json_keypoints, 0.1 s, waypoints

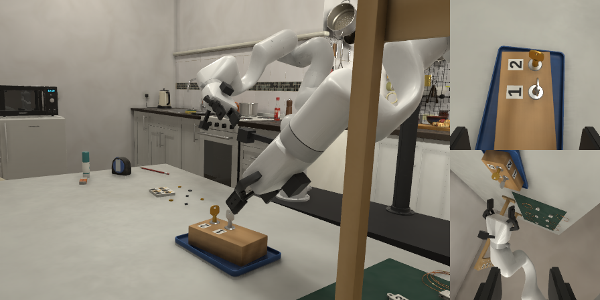R 426 -297 258, 35 83 -43, -90 18 -40, 42. L 650 30 124, 7 -64 -76, -99 -11 0, 89. Camera 1143 513 325, -65 -74 -15, -75 66 3
{"right": {"points": [383.9, -397.1, 309.7, 454.1, -302.7, 270.6, 398.3, -291.8, 245.8]}, "left": {"points": [641.5, 107.5, 215.0, 596.3, 24.3, 123.4, 704.6, 36.3, 123.8]}}

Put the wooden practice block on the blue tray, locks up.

{"right": {"points": [384.1, -397.0, 309.8, 454.2, -302.6, 270.5, 398.2, -291.7, 246.0]}, "left": {"points": [639.7, 119.4, 244.2, 595.2, 36.5, 151.9, 703.5, 48.4, 153.3]}}
